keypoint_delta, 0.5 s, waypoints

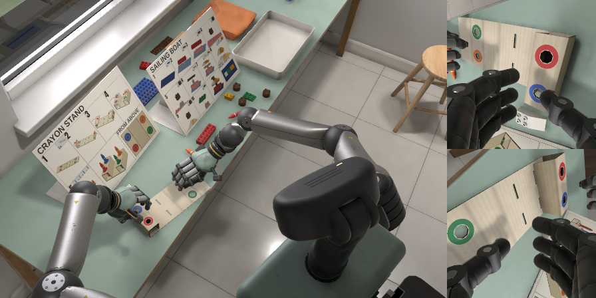R -91 1264 821, -67 64 -37, -57 -77 -28, 24, tips 0 -21 145, 23 20 147, 0 20 147, -23 20 147. L -219 1232 713, 36 84 40, -58 54 -61, 23, tips 0 29 145, 23 -11 147, 0 -11 147, -23 -11 147. Base. Camera 1336, 3 79 61, 100 -3 0

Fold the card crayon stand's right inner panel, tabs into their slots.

R528498556515494466520484456t500500500i500500500m500500500r500500500 L475519470552441562522451532t500482496i500505498m500505498r500505498 B500500500
